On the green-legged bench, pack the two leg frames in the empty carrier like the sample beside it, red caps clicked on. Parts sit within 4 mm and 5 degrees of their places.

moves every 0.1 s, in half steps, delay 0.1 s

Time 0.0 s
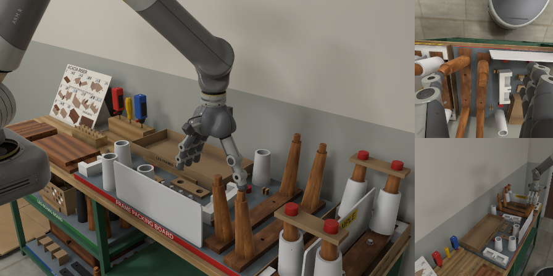C523 R503614473500600500426500567152t500408676i530590678m500590678r470590678e428484452

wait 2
R500496500
R500490500
R500482500
R500476500
R500468500
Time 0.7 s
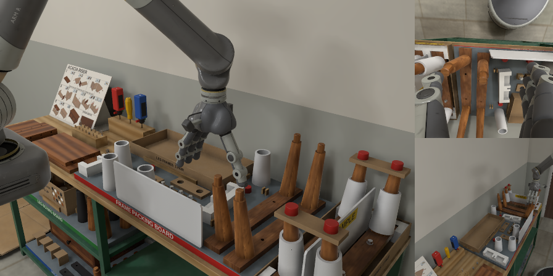C523 R503611473500600500426500567152t500408676i530590678m500590678r470590678e426483452

R500460500
R500454500
R500452500
R500464500
R500478500
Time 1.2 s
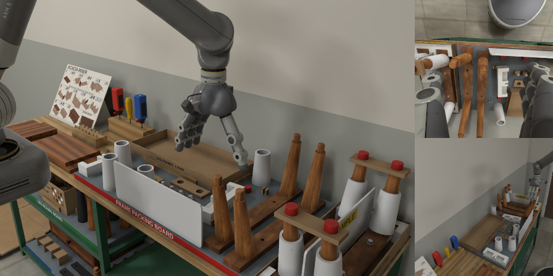C523 R503600474500600500426500567152t500408676i530590678m500590678r470590678e421480451

R500492500
R500498500
hold
hold
B504500496
B517500487
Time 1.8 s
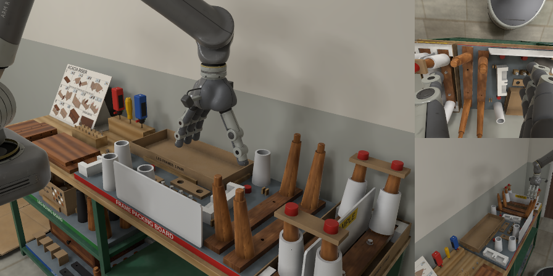C523 R503598473500600500426500567152t500408676i530590678m500590678r470590678e421480452

B532499475
R507504505 B541499467
R504502501 B539499470
B527499479
B512500490
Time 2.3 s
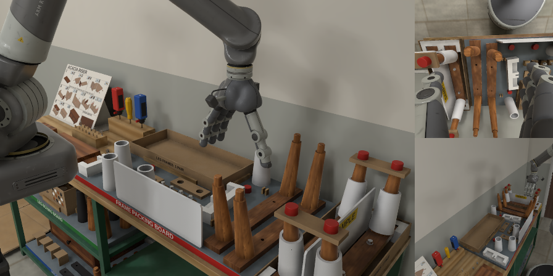C523 R520598473500600500433500574152t500408676i530590678m500590678r470590678e435480459

R494498498 B510500499
B518500501
B524500501
B517500501
hold
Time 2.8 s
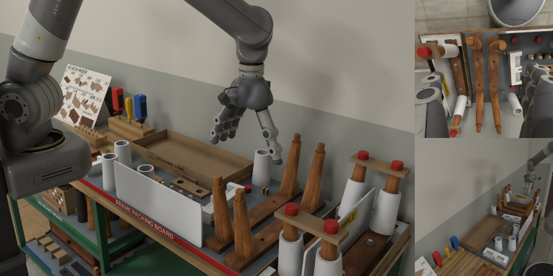C523 R526599479500600500433500574152t500408676i530590678m500590678r470590678e441480465

R493494493
hold
hold
hold
hold
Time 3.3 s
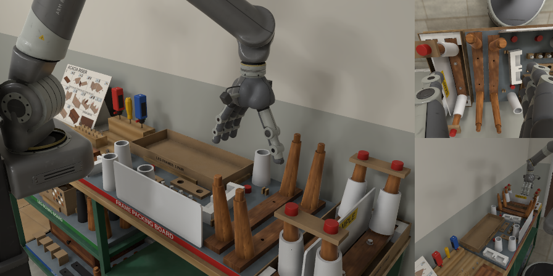C523 R526598478500600500433500574152t500408676i530590678m500590678r470590678e441480465

hold
hold
Ri500501500r500501500
Ri500507497r500507497
Ri500517491r500517491
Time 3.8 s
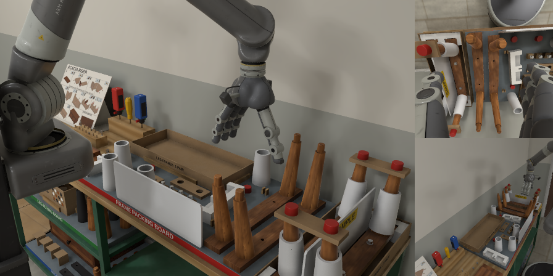C523 R525598478500600500433500574152t500408676i530592678m500590678r470592678e441480465

Ri500522487r500522487
Ri500517490r500517490
Ri500515489r500515489
Ri500511491r500511491
Ri500509493r500509493
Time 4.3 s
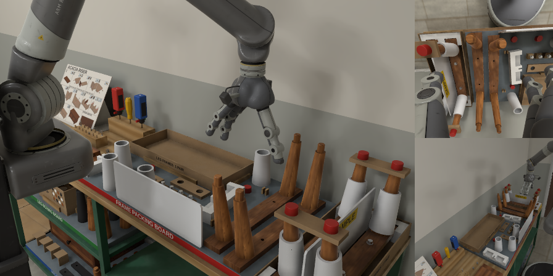C523 R525598478500600500433500574152t500407676i530617663m500590678r470617663e441480465

Ri500504497r500504497
R499500502500502500500t500505500i500503498m500495500r500503498
R496506509500508500500t500512500m500488500
R492516521500516503500t500511500m500489500
R487534540501530506500t500510499m500490499
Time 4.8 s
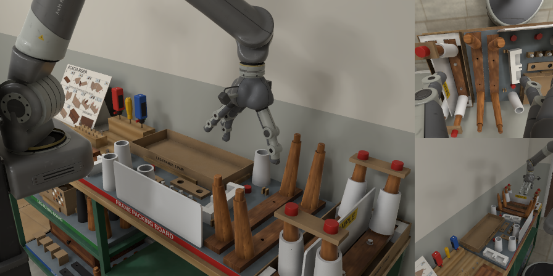C523 R525600480499600500438499578138t500417677i530625657m500579679r470625657e442480466

R483554554501540506500t500508499m500490499
R479566564501546506500t500507500m500489500
R475568566501550508500t500507500m500488500
R477566563503550507500t500507500m500488500
R480564559501546506500t500507500m500488500
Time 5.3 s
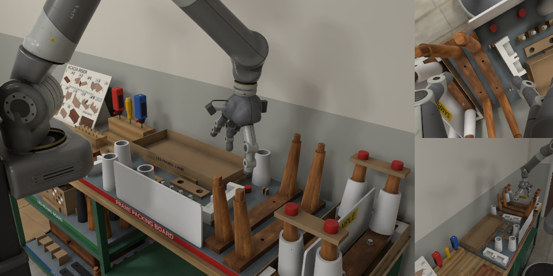C523 R519615496493600502474496596113t500427676i530625657m500564678r470625657e449484471

R478560558501544506500t500508499m500488500
R478560558501544506500t500508499m500488500
R477562560503546507500t500509500m500488500
R477566563504548505500t500509500m500488500
R478568565501550506500t500510500m500488500
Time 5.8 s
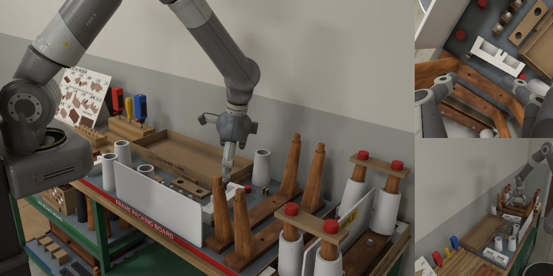C523 R513633512489599507518495598084t500438676i530625657m500545678r470625657e457491481

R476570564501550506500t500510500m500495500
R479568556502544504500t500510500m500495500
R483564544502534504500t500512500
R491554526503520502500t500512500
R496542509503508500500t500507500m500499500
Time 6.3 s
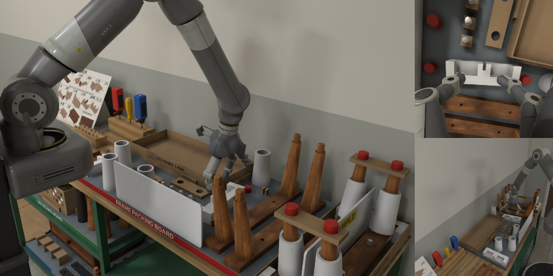C523 R508653528487598512556497582057t500455676i530625657m500536678r470625657e467503493

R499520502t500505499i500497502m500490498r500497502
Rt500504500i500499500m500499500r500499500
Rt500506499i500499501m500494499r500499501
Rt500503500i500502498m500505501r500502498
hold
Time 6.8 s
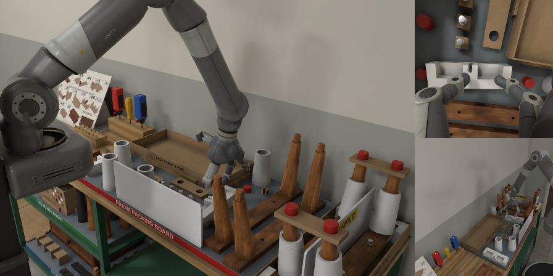C523 R507655528488598513557496582045t500462675i530624658m500531677r470624658e468505493

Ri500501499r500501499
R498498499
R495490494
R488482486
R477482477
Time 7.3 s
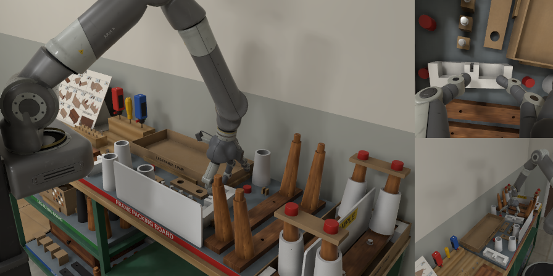C523 R506653526488598513557496582049t500462675i530625656m500535678r470625656e467503492

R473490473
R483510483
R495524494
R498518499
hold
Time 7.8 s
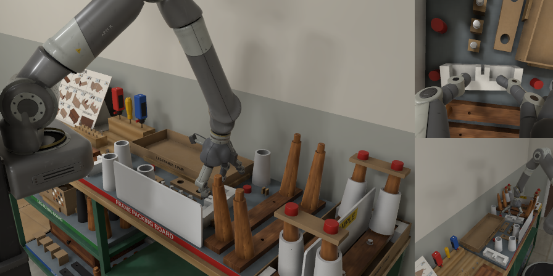C523 R502656523488598513557496582049t500462675i530625657m500535678r470625657e467502490

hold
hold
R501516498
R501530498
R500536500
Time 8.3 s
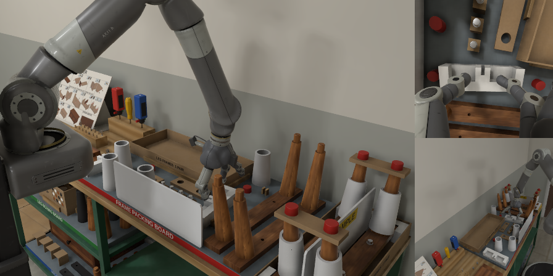C523 R502659522488598513557496582049t500462675i530625656m500535678r470625656e469504490

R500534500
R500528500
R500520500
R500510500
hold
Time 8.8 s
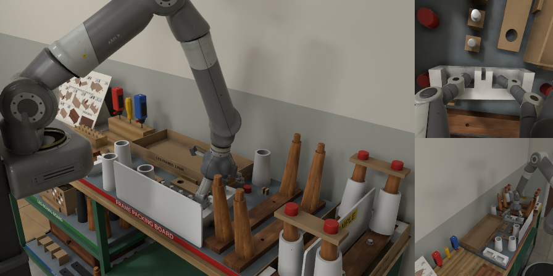C523 R502665522488598513557496582049t500462675i530625656m500535678r470625656e472509491

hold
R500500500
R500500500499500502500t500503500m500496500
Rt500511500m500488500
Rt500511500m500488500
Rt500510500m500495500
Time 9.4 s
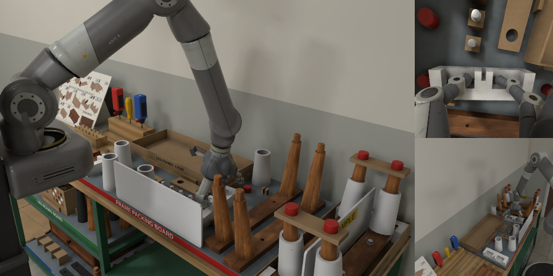C523 R502665522487598513557497582042t500466676i530625656m500531678r470625656e472509492

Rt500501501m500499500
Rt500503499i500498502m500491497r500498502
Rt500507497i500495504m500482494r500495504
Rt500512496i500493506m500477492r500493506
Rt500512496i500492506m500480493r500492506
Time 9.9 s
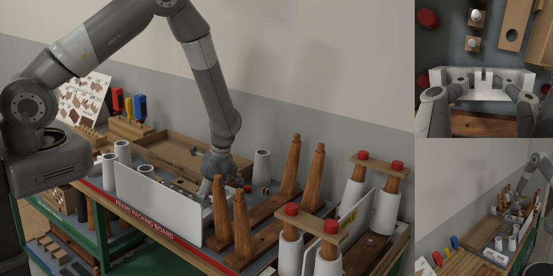C523 R502665522487598513557497582029t500471676i530621659m500524678r470621659e472509492

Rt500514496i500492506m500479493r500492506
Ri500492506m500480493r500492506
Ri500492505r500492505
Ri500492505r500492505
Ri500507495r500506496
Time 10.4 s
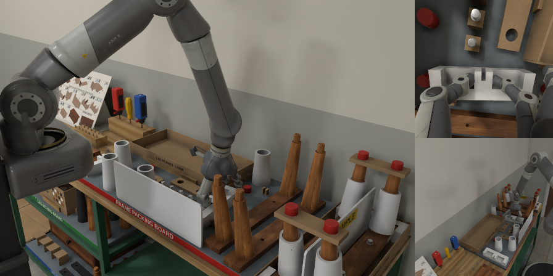C523 R503665522488598513557496582028t500472676i530611667m500524678r470609668e472509491

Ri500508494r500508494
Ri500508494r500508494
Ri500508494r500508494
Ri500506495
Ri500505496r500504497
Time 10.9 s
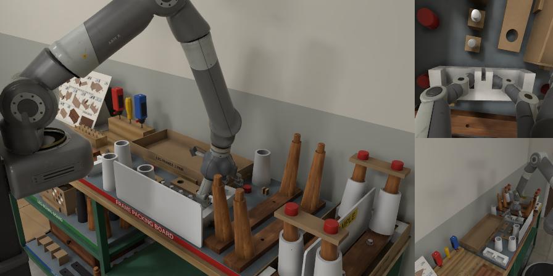C523 R502665522487598513557497582028t500472676i530625657m500524678r470621660e472509492

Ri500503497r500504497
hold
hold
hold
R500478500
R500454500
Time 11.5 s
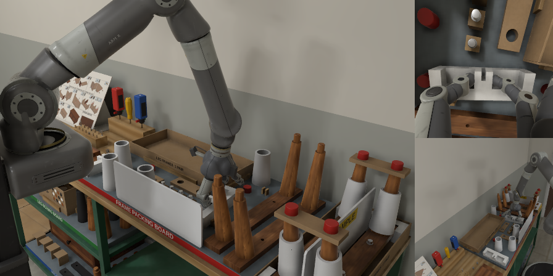C523 R502665522487598513557497582028t500472676i530626656m500524678r470625657e472509492

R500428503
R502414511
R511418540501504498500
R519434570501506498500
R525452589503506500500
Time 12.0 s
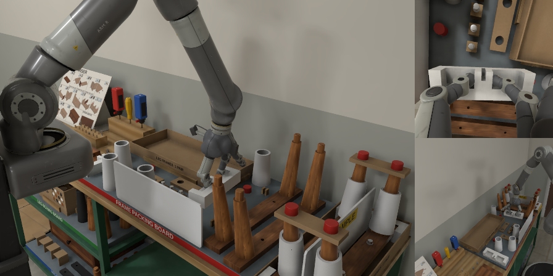C523 R504645528489598514559495581028t500472676i530626656m500524678r470625657e460496492

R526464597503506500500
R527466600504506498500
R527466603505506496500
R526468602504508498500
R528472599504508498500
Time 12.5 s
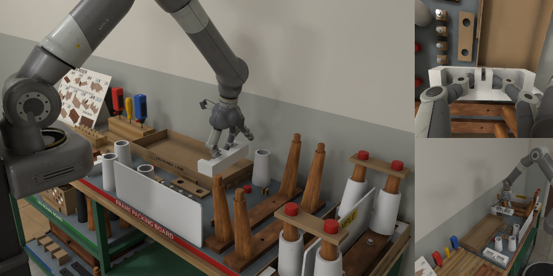C523 R511634556491598517563492577028t500472676i530626656m500524678r470625657e458500504

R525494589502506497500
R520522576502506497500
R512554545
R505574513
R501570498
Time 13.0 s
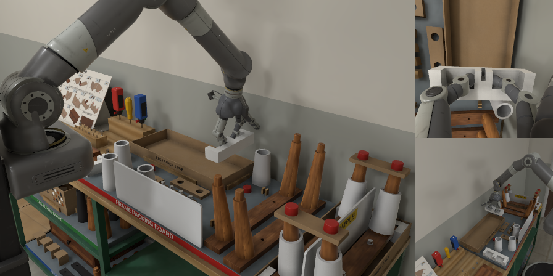C523 R516640575494598518567491574028t500472676i530626656m500524678r470625657e462511514

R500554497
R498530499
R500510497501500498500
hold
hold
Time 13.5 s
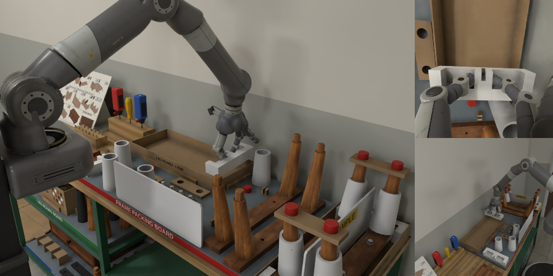C523 R516650575494598519567490574028t500472676i530626656m500524678r470625657e465515515

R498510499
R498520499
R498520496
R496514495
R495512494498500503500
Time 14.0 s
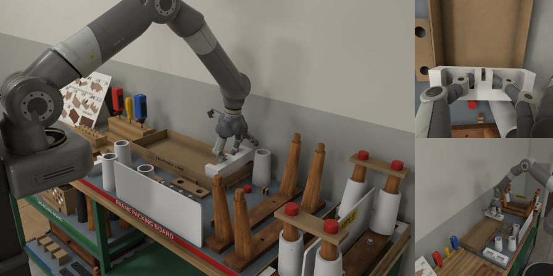C523 R516653574494598519567489574028t500472676i530626656m500524678r470625657e465516515

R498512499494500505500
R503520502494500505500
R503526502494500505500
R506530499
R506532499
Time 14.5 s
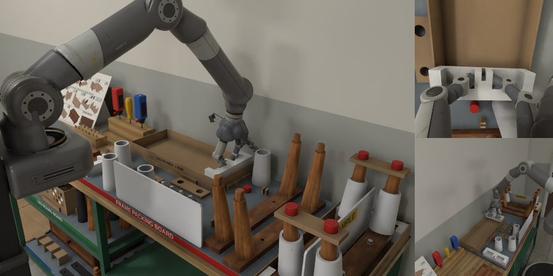C523 R516658574490598514567496574028t500472676i530626656m500524678r470625657e468523519

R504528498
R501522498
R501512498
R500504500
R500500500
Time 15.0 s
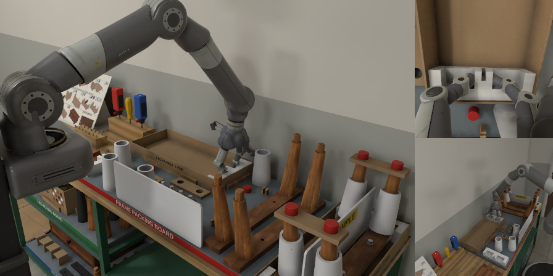C523 R517664574490598514567496574028t500472676i530626656m500524678r470625657e469527519

hold
Rt500510497m500484495r500502498
Rt500503499i500501499m500495498r500501499
Rt500499500i500501500m500501500r500499500
Rt500498500m500502500
Rt500497500m500503500r500501499
Rt500496500i500501500m500503500
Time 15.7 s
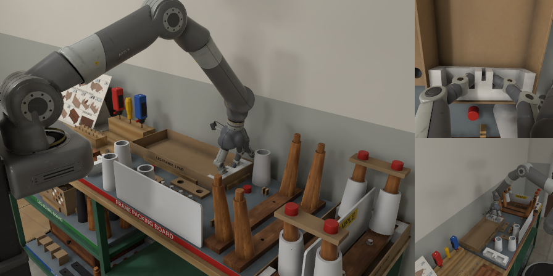C523 R517664574490598514567496574034t500470676i530626656m500527678r470621661e469527519

Rt500490500i500500501m500508500
Rt500490500i500498502
Rt500491500
Rt500493500
hold
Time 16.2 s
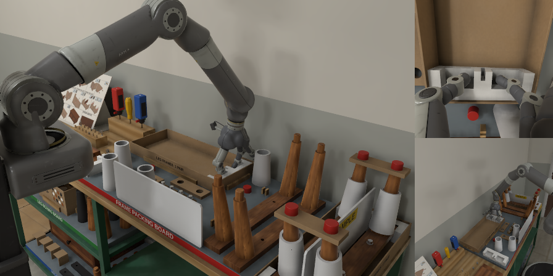C523 R517664574490598514567496574051t500460676i530625657m500534678r470623659e469527519

R500502500
Rt500499500
Rt500500501r500503497
R500498500t500501501
R500482500t500502501
R494462501500500500500t500503500
R465454507t500504500e465456507
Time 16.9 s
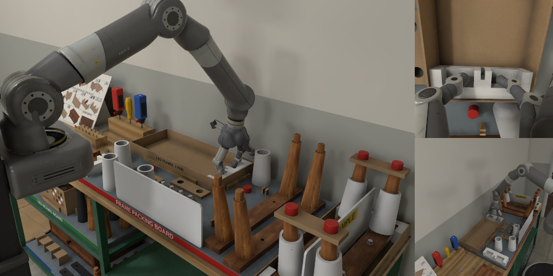C523 R517662574490598514567496574053t500459676i530625657m500535678r470623659e469526519

R434460514498500499500e451448517
R412466520497500498500e444444517
R402472523495500497500e440448519
R399474521e437452519
R398474523497500498500e434456517
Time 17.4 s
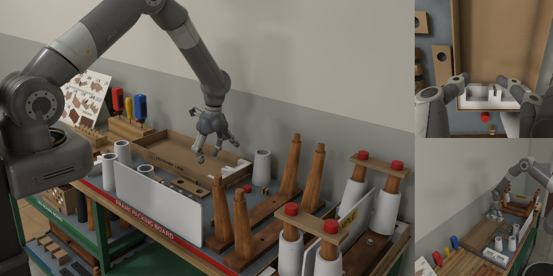C523 R493651579492599512567496574049t500462676i530625657m500535678r470622659e452509523

R398474523497500498500
R398474523497498498500
R399474524497498498500
R398476523497500498500
R398476523497500498500
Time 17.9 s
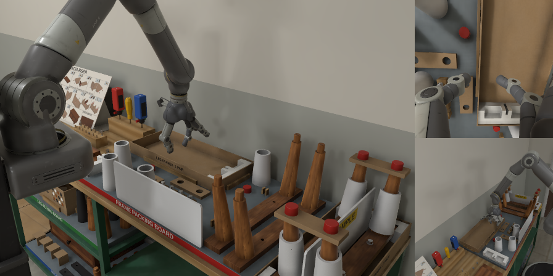C523 R467645584495599510567496574049t500462676i530625657m500535678r470622659e437500526

R398474523495500497500
R398474523
R398474523497500498500
R400476522497500498500
R399476521497498498500
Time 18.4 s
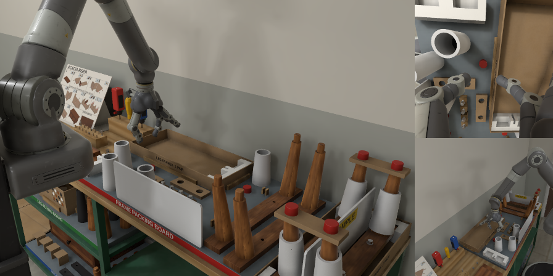C523 R439638590498600507567496574049t500462676i530625657m500535678r470622659e417493527

R398474523497498498500
R398474523497500498500
R398474523497500498500
R400478522497500498500
R405496523497500498500
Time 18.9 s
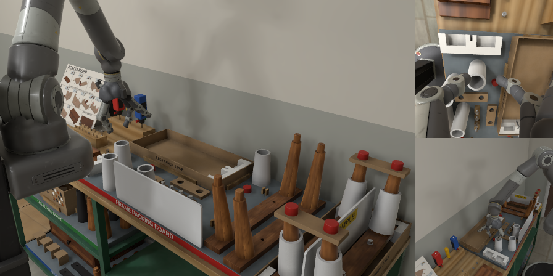C523 R408630597501600504567496574049t500462676i530625657m500535678r470622659e396490526

R414518520497500498500
R445550512
R477574505
R496584502
R500578500
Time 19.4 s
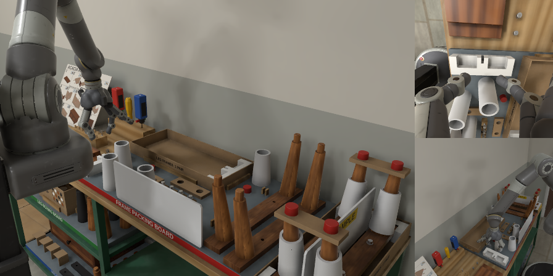C523 R395645600503600502567497574049t500462676i530625657m500535678r470622659e389499536

R500564497
R501546498
R503524500
R501508498
hold
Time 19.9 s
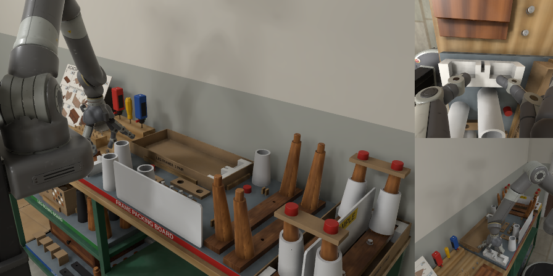C523 R395656600502600503567496574049t500462676i530625657m500535678r470622659e389505542

hold
R500512500
R502528501
R500534503
R499532502501500498500
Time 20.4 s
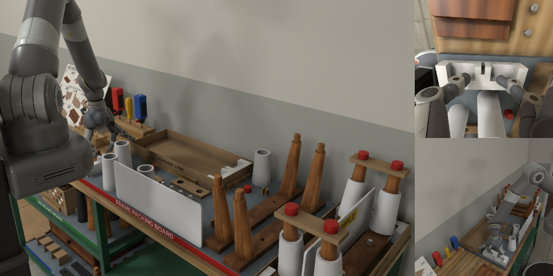C523 R395660600502600503567496574049t500462676i530625657m500535678r470622659e389507543

R498526499
R498520499
R502510501
R503504500
hold
